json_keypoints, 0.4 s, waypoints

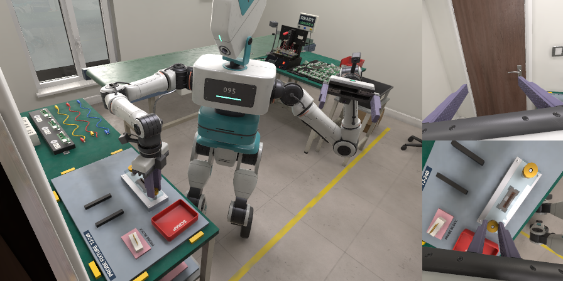R 517 -170 71, 0 0 -100, -98 18 0, 27. L 371 363 405, 98 -20 -7, -19 -98 2, 128. Base. Camera 1069 112 716, -80 -15 -58, -23 97 7
{"right": {"points": [517.6, -170.0, 190.9, 540.6, -174.0, 70.9, 494.4, -165.4, 71.0]}, "left": {"points": [253.7, 386.2, 413.7, 356.7, 290.2, 406.4, 385.5, 435.4, 403.9]}, "base": [0.0, 0.0, 0.000]}

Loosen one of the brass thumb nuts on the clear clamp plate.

{"right": {"points": [517.6, -169.8, 191.0, 532.3, -158.9, 70.9, 502.2, -180.4, 71.0]}, "left": {"points": [253.6, 386.3, 413.7, 356.6, 290.3, 406.5, 385.4, 435.4, 404.0]}}
